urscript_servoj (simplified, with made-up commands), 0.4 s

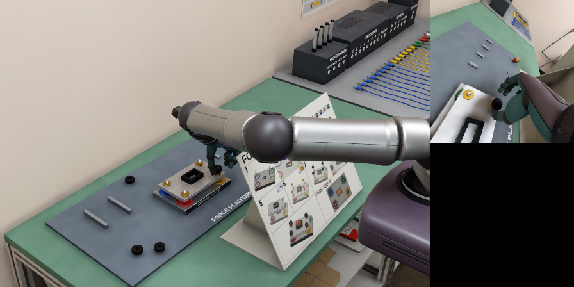R joints -43 85 -67 69 37 67 92, 618 -3 71, 0 0 -100, -17 -99 0, 42, tips 15 15 125, 23 72 125, 6 72 125, -10 40 66, -22 39 60. Torso joints 774. Base. Camera -165 1018 951, 53 -67 -53, -78 -62 1
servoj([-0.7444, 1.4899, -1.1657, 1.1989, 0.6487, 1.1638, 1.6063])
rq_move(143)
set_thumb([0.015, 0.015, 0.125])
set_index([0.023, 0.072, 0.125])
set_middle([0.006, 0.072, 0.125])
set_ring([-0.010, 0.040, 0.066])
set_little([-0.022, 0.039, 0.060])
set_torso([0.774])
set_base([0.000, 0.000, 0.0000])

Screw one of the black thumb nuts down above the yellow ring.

servoj([-0.7317, 1.4936, -1.1673, 1.1803, 0.6461, 1.1712, 1.6117])
rq_move(185)
set_thumb([0.018, 0.027, 0.124])
set_index([0.023, 0.073, 0.126])
set_little([-0.021, 0.040, 0.059])
set_base([0.000, 0.000, -0.0002])
